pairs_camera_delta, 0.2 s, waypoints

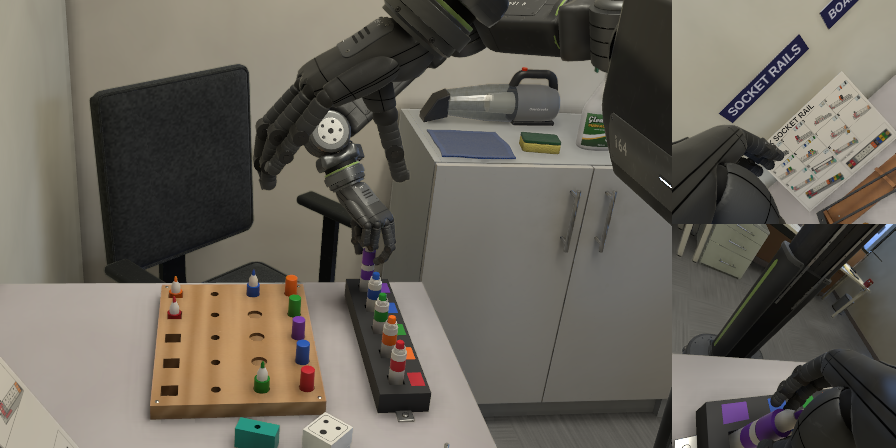R 54 46 1343, -8 90 42, 79 32 -53, 27, tips 13 19 105, 20 59 106, 5 59 105, -9 34 56, -18 33 50. L -1 -42 622, -7 90 43, 99 1 15, 81, tips 13 10 103, 18 -89 104, 3 -90 105, -11 -90 102, -24 -88 86. Base. Camera 720, 7 -90 -43

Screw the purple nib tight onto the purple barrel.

R: position x=+0 y=+0 z=+1 rotation rx=+3.3 ry=-30.8 rz=-15.2 grip=+1 thumb thumb_x=-1 thumb_y=+0 thumb_z=+0 index index_x=+0 index_y=+0 index_z=+0 middle middle_x=+0 middle_y=+0 middle_z=+0 ring ring_x=+0 ring_y=+0 ring_z=+0 little little_x=+0 little_y=+0 little_z=+0 | L: position x=+0 y=+0 z=+0 rotation rx=+0.1 ry=+0.0 rz=+0.0 | base forward=+0 left=+0 turn_left=+0.0
